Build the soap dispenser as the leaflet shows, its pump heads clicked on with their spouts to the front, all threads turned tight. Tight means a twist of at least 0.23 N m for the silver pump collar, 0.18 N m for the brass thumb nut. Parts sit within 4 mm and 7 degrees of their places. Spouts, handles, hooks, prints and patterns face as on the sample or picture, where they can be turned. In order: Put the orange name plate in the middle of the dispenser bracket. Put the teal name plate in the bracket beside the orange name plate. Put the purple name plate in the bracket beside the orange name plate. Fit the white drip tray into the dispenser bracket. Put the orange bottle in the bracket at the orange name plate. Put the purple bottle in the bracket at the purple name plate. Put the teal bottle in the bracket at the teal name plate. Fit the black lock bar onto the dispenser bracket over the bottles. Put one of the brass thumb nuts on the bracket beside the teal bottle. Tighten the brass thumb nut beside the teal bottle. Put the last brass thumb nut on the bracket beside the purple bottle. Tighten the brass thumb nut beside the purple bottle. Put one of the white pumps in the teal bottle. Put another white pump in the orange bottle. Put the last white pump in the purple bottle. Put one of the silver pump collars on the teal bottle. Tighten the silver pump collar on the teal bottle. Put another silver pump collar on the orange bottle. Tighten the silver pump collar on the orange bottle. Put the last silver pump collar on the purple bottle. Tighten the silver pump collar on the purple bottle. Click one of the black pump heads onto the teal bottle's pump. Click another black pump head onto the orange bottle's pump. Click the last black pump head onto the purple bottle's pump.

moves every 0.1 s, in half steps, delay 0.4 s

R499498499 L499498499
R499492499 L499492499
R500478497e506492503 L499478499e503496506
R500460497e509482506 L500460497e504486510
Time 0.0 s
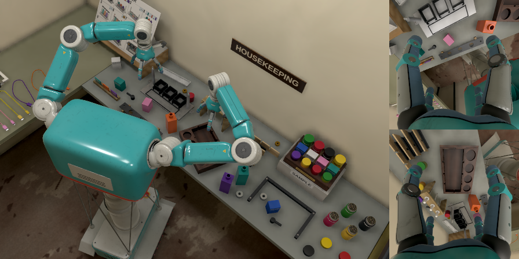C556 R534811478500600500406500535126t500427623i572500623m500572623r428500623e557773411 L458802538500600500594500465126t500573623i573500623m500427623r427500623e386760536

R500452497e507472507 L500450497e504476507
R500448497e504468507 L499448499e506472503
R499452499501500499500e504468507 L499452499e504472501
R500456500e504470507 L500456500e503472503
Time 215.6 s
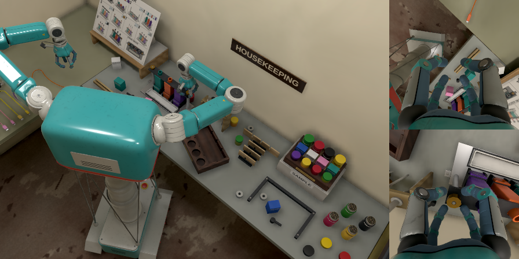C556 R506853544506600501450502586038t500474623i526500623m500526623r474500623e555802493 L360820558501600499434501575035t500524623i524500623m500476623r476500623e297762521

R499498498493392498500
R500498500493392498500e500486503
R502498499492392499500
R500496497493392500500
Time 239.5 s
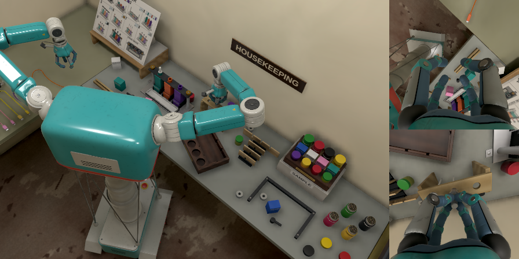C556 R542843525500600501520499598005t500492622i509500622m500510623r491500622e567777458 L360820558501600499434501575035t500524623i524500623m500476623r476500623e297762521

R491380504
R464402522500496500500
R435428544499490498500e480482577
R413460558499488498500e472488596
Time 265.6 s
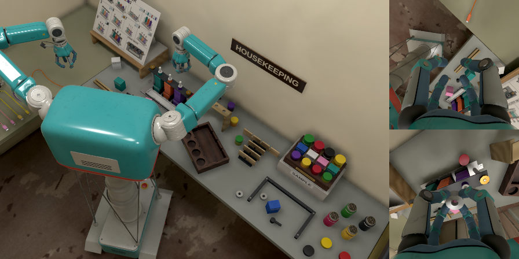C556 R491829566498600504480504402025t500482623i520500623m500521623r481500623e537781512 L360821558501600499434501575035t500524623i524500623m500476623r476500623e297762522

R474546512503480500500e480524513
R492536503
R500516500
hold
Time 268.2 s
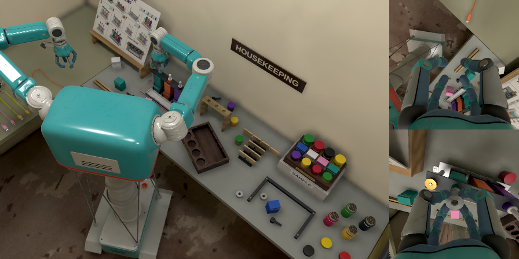C556 R469844578497600507536508407025t500482623i520500623m500521623r481500623e520790522 L360820558501600499434501575035t500524623i524500623m500476623r476500623e297762521

R500508500
R500508500
R500508497
R500508497499500498500
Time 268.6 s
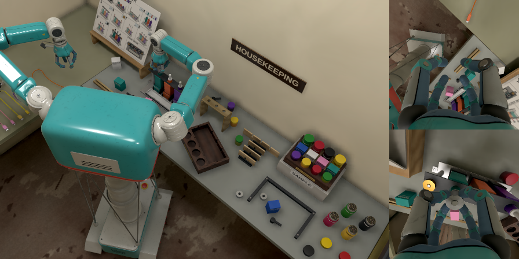C556 R469846578497600507536508407025t500482623i520500623m500521623r481500623e521792521 L360820558501600499434501575035t500524623i524500623m500476623r476500623e297762521

R499508498
R499508498t500512494i481501491m501481491r519501489
R500510497
R500514497
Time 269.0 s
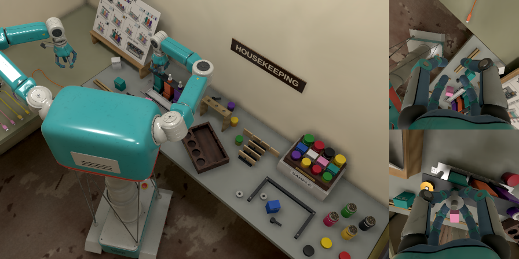C556 R469849578497600507536508407025t500482623i520500623m500521623r481500623e520793522 L360820558501600499434501575035t500524623i524500623m500476623r476500623e297762521

R500498500500500500500
Ri481501491m501481491r518501491
hold
Ri481501490m501481491r518501491
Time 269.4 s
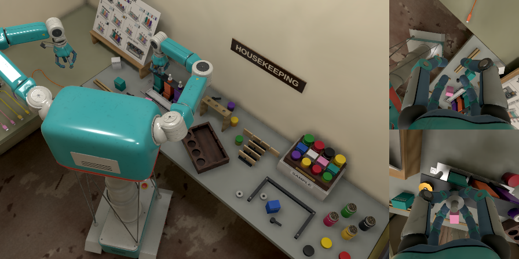C556 R469850578497600507536508407025t500482622i520500623m500521622r482500622e520793522 L360820558501600499434501575035t500524623i524500623m500476623r476500623e297762521

hold
hold
hold
R499498498500508500500
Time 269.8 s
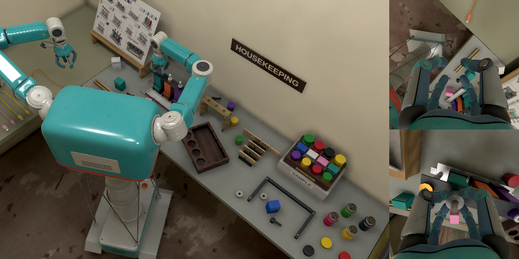C556 R469849578497600507536508407025t500482622i520500623m500521622r481500622e520793522 L360820558501600499434501575035t500524623i524500623m500476623r476500623e297762521

R497498500500518500500i481501490m501481490r518501491
R498500497500522500500i481501490m501481490r518501491
R499500496500524500500i481501490m501481490r518501491
R502498496500524500500i481501490m501481491r518501491
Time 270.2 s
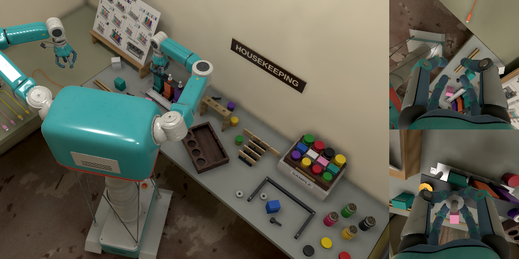C556 R469849578497600507534507406025t500482622i520500623m500521622r481500622e520793522 L360820558501600499434501575035t500524623i524500623m500476623r476500623e297762521

R502496496502522499500i481501490m501481491r518501491
R502498499502522499500i481501490m501481491r518501491
R503498500500522500500i481501490m501481490r518501491
R503500500500522500500i481501490m501481490r518501491
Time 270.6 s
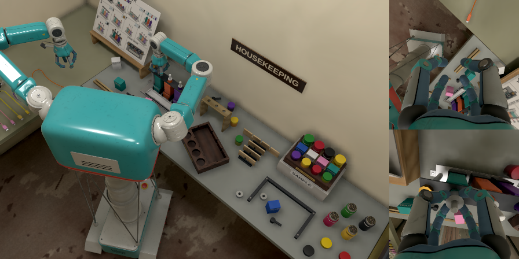C556 R469850578499600507516507402025t500482622i520500623m500520622r481500622e520794522 L360820558501600499434501575035t500524623i524500623m500476623r476500623e297762521

R501500502500522500500i481501490m501481490r518501491
R498500501500522500500i481501491m501481491r519501491
R498500501500522500500i481501490m501481491r518501491
R499498498500524500500i481501490m501481491r519501491
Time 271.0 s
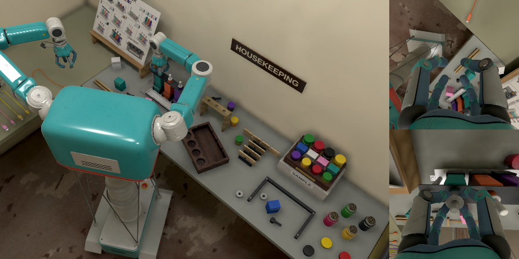C556 R469850578500600507502507400025t500482622i520500623m500520622r481500622e520794522 L360820558501600499434501575035t500524623i524500623m500476623r476500623e297762521

R500500497500522500500i481501491m501481491r519501491
R500500497500514500500i481501491m501481491r518501491
Ri481501491m501481491r519501491
Ri481501491m501481491r519501491
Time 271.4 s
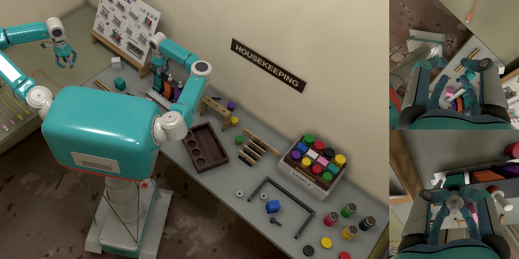C556 R469850579501600507485507401025t500482622i520500623m500520622r481500622e518794522 L360820558501600499434501575035t500524623i524500623m500476623r476500623e297762521

Ri481501491m501481491r519501491
Rt500510496i484501493m501485493r515501493
Rt500504499i494500498m500494498r506500498
Rt500499500i501500500m500501500r499500500
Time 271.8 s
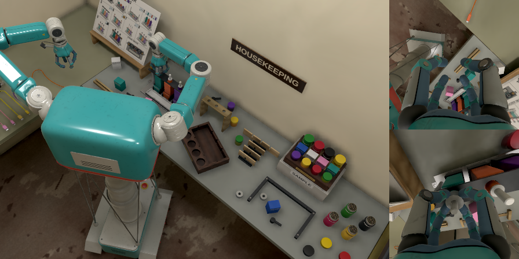C556 R469850578502600507476507403028t500480623i521500623m500522623r480500623e518794522 L360820558501600499434501575035t500524623i524500623m500476623r476500623e297762521

Rt500498500i502500500m500502500r498500500
Rt500497500i503500500m500503500r497500500
Rt500496500i504500500m500504500r496500500
R499498498t500492500i507500500m500507500r492500500
Rm500505500
hold
Rr498500500
hold
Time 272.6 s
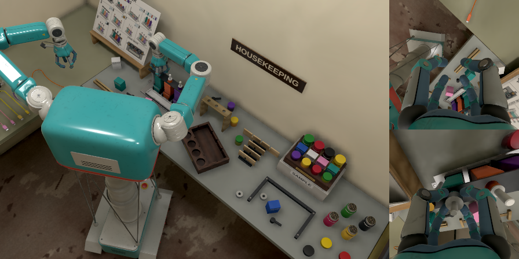C556 R469851578502600507476507403036t500476623i525500623m500526623r476500623e518795522 L360820558501600499434501575035t500524623i524500623m500476623r476500623e297762521

R500496497494500502500
R499496496488500504500t500503500i497500500m500498500r503500500
R498496497490498503500t500505500i495500500m500490500r510500500
Rr507500500
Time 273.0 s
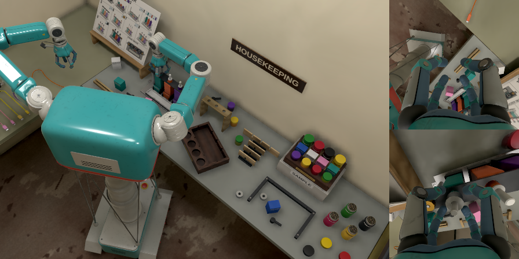C556 R469851578502600506476506403044t500471623i529500623m500529623r471500623e518795522 L360820558501600499434501575035t500524623i524500623m500476623r476500623e297762521

Rt500505500i495500500m500496500
Rt500505500i495500500m500497500r504500500
Ri495500500m500498500
Rt500503499i495500498m500494498r505500498
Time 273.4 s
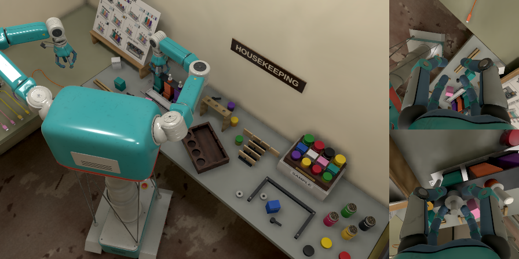C556 R469851578500600500477500403032t500476623i525500623m500521623r478500623e517795523 L360820558501600499434501575035t500524623i524500623m500476623r476500623e297762521

Rt500506497i490500495m500488495r511500495
Rt500511494i485500492m500483491r517500491
Rm500484492r516500492
Rt500508497i489500496m500487495r512500495
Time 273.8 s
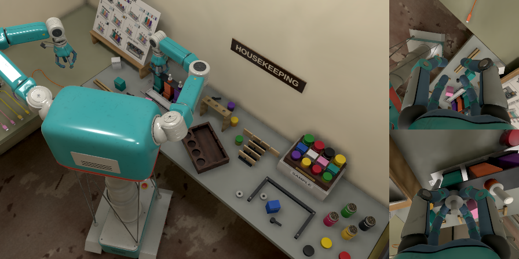C556 R469851578500600500477500403028t500479623i521500623m500521623r479500623e517795523 L360820558501600499434501575035t500524623i524500623m500476623r476500623e297762521

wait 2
R500498500500546500500t500509496i486500494m500485493r515500494
R500500500500592500500t500511495i485500493m500483492r517500492
R500500497501608502500r516500492
R502500499501608502500m500484492e501500502
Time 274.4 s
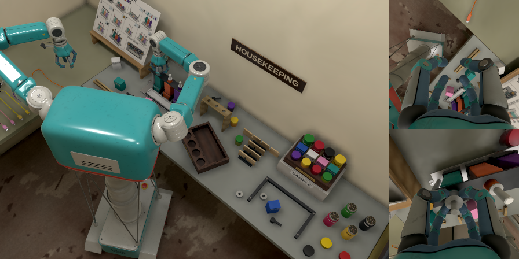C556 R469851578500600500472500404026t500480623i520500622m500519623r481500622e517795523 L360820558501600499434501575035t500524623i524500623m500476623r476500623e297762521

R502500499500610500500t500512494i483500492m500482491r518500491
R502500499500610500500t500513493i481500490m500479489r520500489
R502500499500608500500t500515492i479500488m500477487r522500487
R502500499500608500500t500515492i478500488m500476486r523500487
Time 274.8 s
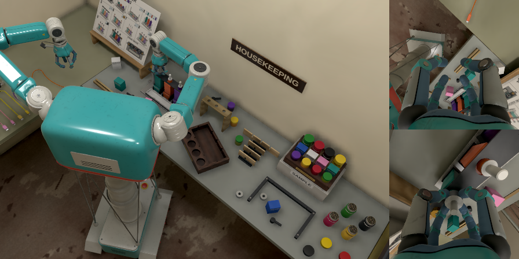C556 R469851578499600501416500445026t500480622i520500622m500519623r481500622e517796523 L360821558501600499434501575035t500524623i524500623m500476623r476500623e297762521

R502500499500610500500t500516491i477500487m500475485r524500486e498500501
R502500499500610500500t500517491i476500486m500474484r525500485
R502498499500610500500m500473484r526500485
R502498499500608500500t500518490i475500485m500473483r526500484
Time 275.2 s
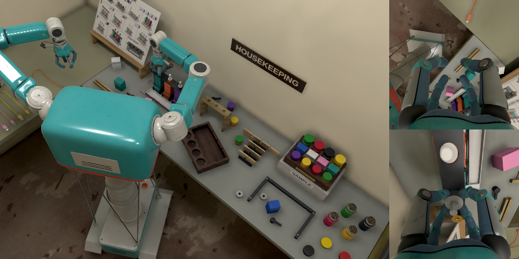C556 R469851578500600501403500524025t500480622i520500622m500519622r481500622e517797523 L360820558501600499434501575035t500524623i524500623m500476623r476500623e297762521

R502500499500608500500
R503498498500610500500
R502498496500610500500e503502498
R500498497500608500500
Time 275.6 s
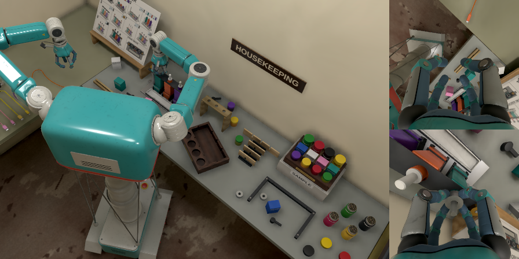C556 R469851578500600501452500588025t500481622i520500622m500519622r481500622e517797523 L360820558501600499434501575035t500524623i524500623m500476623r476500623e297762521

R500498497500608500500
R500498497500608500500
R500498497500608500500e502504499
R500498497500610500500t500516492i478499488m500475486r524499487
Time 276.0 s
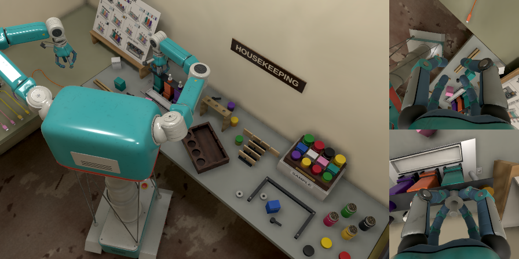C556 R469851578500600500543500590025t500481622i519500622m500519622r481500622e517798523 L360820558501600499434501575035t500524623i524500623m500476623r476500623e297762521

R500498497502610499500t500513493i481499490m500479488r520499489
R500498497502608499500t500511495i484499493m500482491r517499492
R500496497501608502500t500504499i494500498m500494498r506500498e503504498
R499496498501602502500t500499500i501500500m500501500r499500500
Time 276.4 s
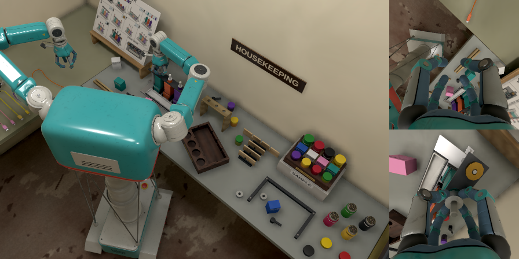C556 R469851578500600500595500530025t500481622i520500622m500519622r481500622e517800523 L360821558501600499434501575035t500524623i524500623m500476623r476500623e297762521

R499496498500564500500t500498500i502500500m500502500r498500500
R499496498500518500500t500497499i503500499m500503499r497500499
R500496500500460500500t500496500i503500500m500504500r497500500
R500496500500414500500t500494500i506500500m500507500r493500500
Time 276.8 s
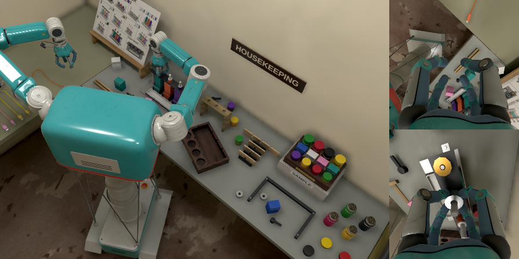C556 R469851578500600501592501461027t500479623i521500623m500520623r480500623e517801522 L360820558501600499434501575035t500524623i524500623m500476623r476500623e297762521

R499496498500394500500t500495501
R499498498502390499500i504500501m500505501e503488500
R502498499502392499500i503500501
R500496500500390500500
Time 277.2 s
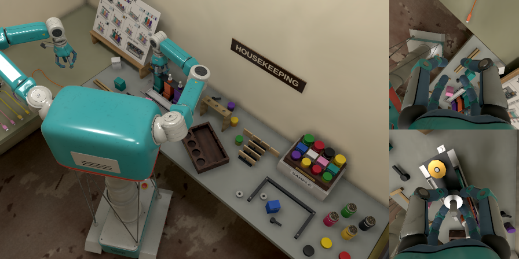C556 R469851578500600500600500493038t500473622i525500622m500525623r475500623e516801522 L360820558501600499434501575035t500524623i524500623m500476623r476500623e297762521

R499498498500390500500m500501500r499500500
R499498498500390500500
R500498497499392498500
R500496497499392498500e500492500
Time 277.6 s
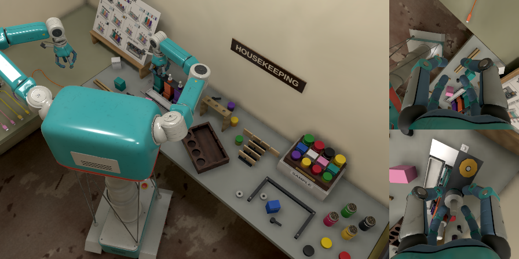C556 R469851578500600501572500569044t500471623i529500623m500529623r472500623e517799522 L360820558501600499434501575035t500524623i524500623m500476623r476500623e297762521

R499496498500390500500
R499496498500390500500
R499498498500390500500e500494500
R499498498500392500500
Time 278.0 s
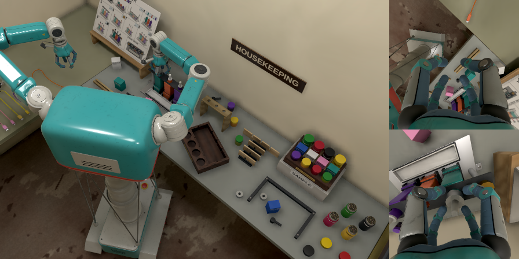C556 R469851578500600500508500600044t500471623i529500623m500529623r471500623e517798523 L360820558501600499434501575035t500524623i524500623m500476623r476500623e297762521

R500496500500392500500
R500498497500392500500
R500496497500390500500e501490502
R500496497500390500500t500504500i496500500m500496500r503500500
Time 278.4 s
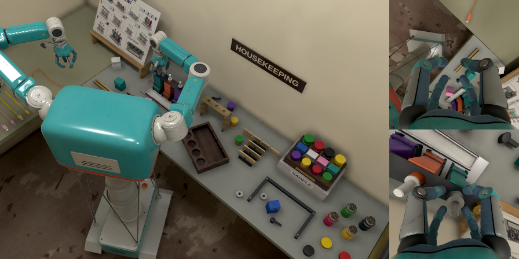C556 R469851578500600500431500573044t500471623i529500623m500529623r471500623e517797523 L360820558501600499434501575035t500524623i524500623m500476623r476500623e297762521

R500496500502392499500t500505500i495500500m500495500r510500500
R499498498500392500500t500505500i495500500m500495500
R499498498500390500500t500505500i495500500m500495500r504500500
R499496498500398500500t500505500i495500500m500495500r503500500
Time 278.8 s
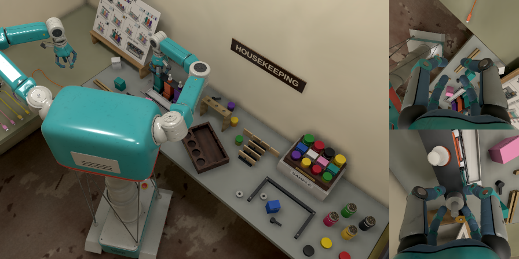C556 R469851578500600500400500499043t500472623i529500623m500529623r471500623e517796523 L360821558501600499434501575035t500524623i524500623m500476623r476500623e297762521

R500496497500436500500t500501499i498500499m500498499
R500498497500476500500t500507497i489500495m500488495r512500495
Rt500513493i479500489m500479489r522500489
Rr522500489
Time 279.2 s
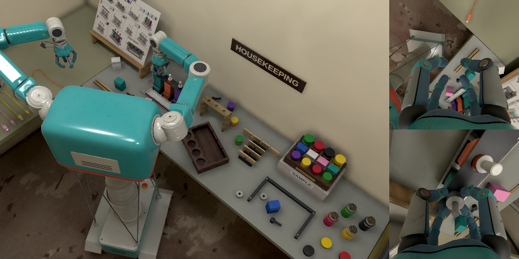C556 R469851578500600500436500423030t500479623i522500623m500523624r479500623e517796523 L360820558501600499434501575035t500524623i524500623m500476623r476500623e297762521

Rt500514493i479500489m500478488r523500487
Rr523500487
R502496499500508500500i479500488m500478488
R502496499500546500500e502492499
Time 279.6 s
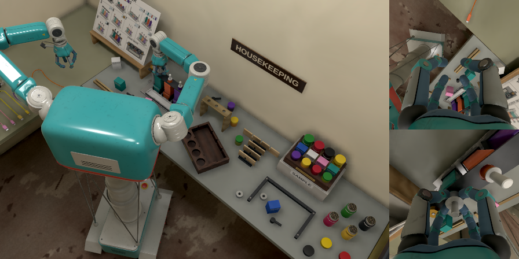C556 R469852578500600500440500420026t500481622i520500622m500521622r481500622e517796523 L360820558501600499434501575035t500524623i524500623m500476623r476500623e297762521

R500496497502586499500
R500496497502606499500
R500496497500608500500
R502496499500608500500
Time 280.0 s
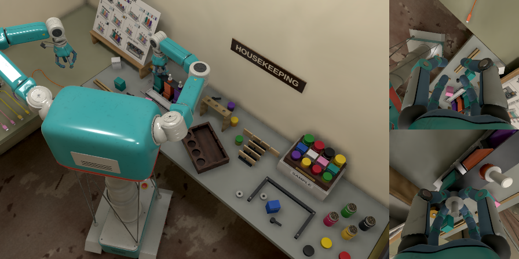C556 R469852578500600500429500429026t500482622i520500622m500520622r481500622e517796523 L360820558501600499434501575035t500524623i524500623m500476623r476500623e297762521

R502496499500610500500
R500496497501610502500e503498500
R500496497501608502500
R500496497500608500500
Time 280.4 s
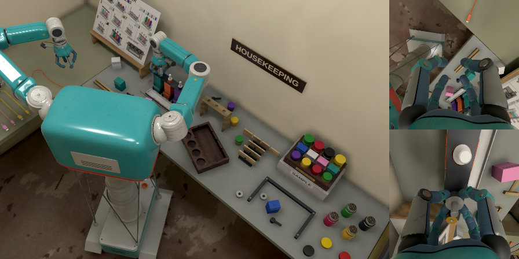C556 R470852578500600500401500513025t500482622i520500622m500520622r481500622e517797523 L360821558501600499434501575035t500524623i524500623m500476623r476500623e297762521

R500496497500610500500
R500496497500610500500
R502496496500610500500t500514492i478500488m500477487r524500486
R502496496500610500500t500516491i475500486m500474485r527500484e503502498
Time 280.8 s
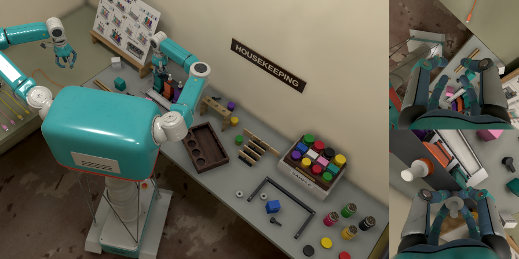C556 R469852578500600501434499575025t500482622i520500622m500520622r481500622e517797523 L360820558501600499434501575035t500524623i524500623m500476623r476500623e297762521

R500496497500610500500t500518489i472500483m500471482r530500481
R500494497500610500500t500520488i470500481m500469480r531500479
R502494496500608500500
R502496496500608500500e503502498
